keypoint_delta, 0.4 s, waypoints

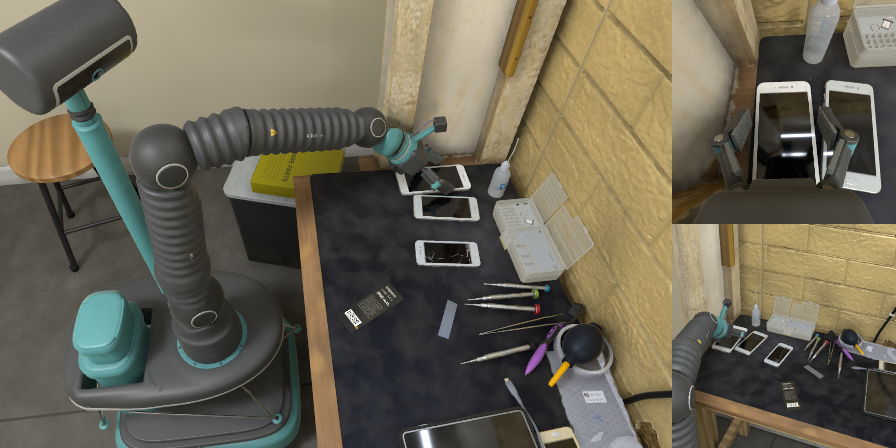R 240 770 766, 76 64 9, 11 0 -99, 83. Camera 790, 0 78 63, 100 0 0

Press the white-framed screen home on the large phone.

R500502501
